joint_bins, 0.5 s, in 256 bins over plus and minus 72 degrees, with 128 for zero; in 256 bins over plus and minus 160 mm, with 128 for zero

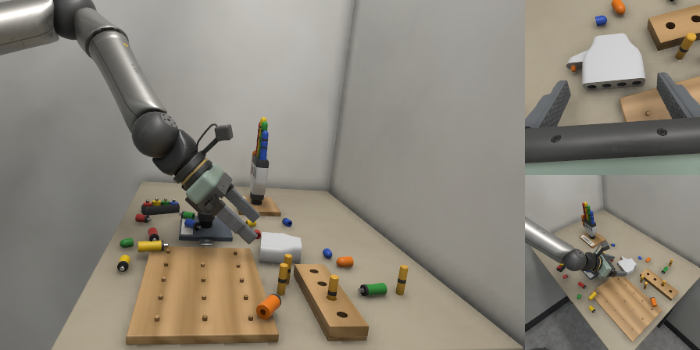R joints -45 63 -59 113 -35 -35 -99, 678 -27 54, 76 -14 -63, -18 -98 -1, 96. Torso joints 497. Base. Camera 577 -678 281, 17 96 -20, 98 -15 10

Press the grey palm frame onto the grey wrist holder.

130 130 129 126 128 128 128 222 128 128 128 128
